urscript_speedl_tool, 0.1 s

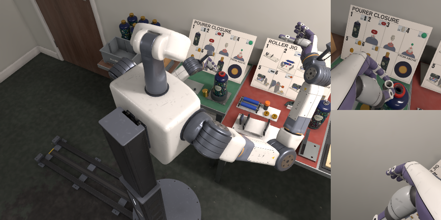R 448 619 867, -63 -13 77, 77 5 64, 96, tips 15 -12 123, 21 106 124, 4 106 125, -13 107 122, -28 104 102. L 213 973 1064, 71 70 6, 8 1 -100, 6, tips 15 -32 124, 16 -60 125, 7 -46 63, -10 -43 56, -22 -42 51. Base. Camera 2012, -5 78 63, 100 6 0

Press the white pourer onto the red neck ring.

speedl(in_tool([0.000, 0.000, 0.000, 0.00, 0.00, 0.00]), a=5) # right
rq_move(0) # right
set_thumb([0.000, 0.000, 0.000]) # right
set_index([0.000, 0.000, 0.000]) # right
set_middle([0.000, 0.000, 0.000]) # right
set_ring([0.000, 0.000, 0.000]) # right
set_little([0.000, 0.000, 0.000]) # right
speedl(in_tool([0.057, -0.013, 0.070, 0.03, 0.00, 0.04]), a=5) # left
rq_move(255) # left
set_thumb([0.000, 0.000, 0.000]) # left
set_index([0.000, 0.000, 0.000]) # left
set_middle([0.000, 0.000, 0.000]) # left
set_ring([0.000, 0.000, 0.000]) # left
set_little([0.000, 0.000, 0.000]) # left
set_base([0.000, 0.000, 0.00])
